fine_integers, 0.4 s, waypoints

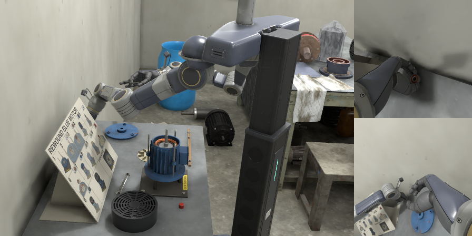R 576 -46 211, -20 96 -21, 98 20 -1, 22, tips 15 26 124, 21 63 125, 4 64 125, -18 145 98, -39 124 84. L 631 262 21, 10 -1 -99, -10 -99 0, 24, tips 15 -27 124, 24 -66 126, 6 -67 125, -10 -41 57, -21 -40 52. Base. Camera -616 1317 898, 51 -74 -43, -81 -59 5
57598,-4643,21072,-11946,-14632,-9597,2207,1497,2649,12412,2117,6341,12541,434,6370,12502,-1754,14466,9752,-3859,12414,8430,63080,26178,2059,31296,-1579,1649,2416,1490,-2743,12428,2384,-6596,12554,602,-6724,12484,-958,-4088,5735,-2123,-4010,5231,0,0,0

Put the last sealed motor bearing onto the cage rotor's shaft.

57586,-4624,21084,-11946,-14637,-9598,2255,1499,2639,12463,2115,6359,12546,468,6386,12507,-1781,14480,9779,-3873,12493,8307,61822,23539,8488,30812,-5075,1616,948,1715,-4738,11850,2284,-5515,12280,544,-5961,12195,-1054,-4225,5606,-2117,-4091,5167,-21,-9,1
